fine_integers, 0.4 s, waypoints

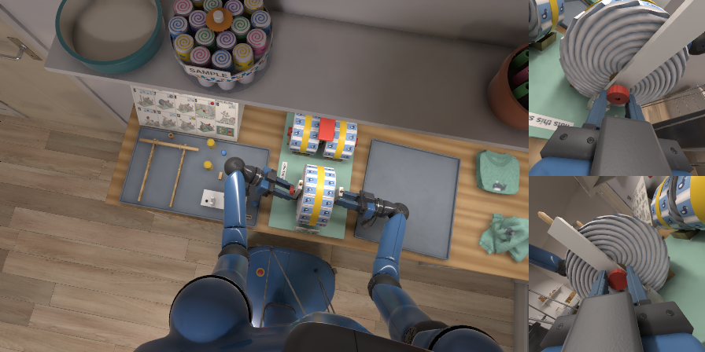R 442 -87 131, 5 100 8, 79 1 -61, 34. L 432 97 117, -15 -92 -37, -91 -1 41, 35. Base. Camera 208 147 1312, 22 4 -98, 19 -98 0
44212,-8730,13085,-14016,-6379,-7694,3426,43171,9702,11689,16050,-11971,6207,3491,0,0,0

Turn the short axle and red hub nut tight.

44212,-8730,12685,-15521,-639,-1965,2815,43367,9740,11689,15555,-13921,8531,2850,17,25,2
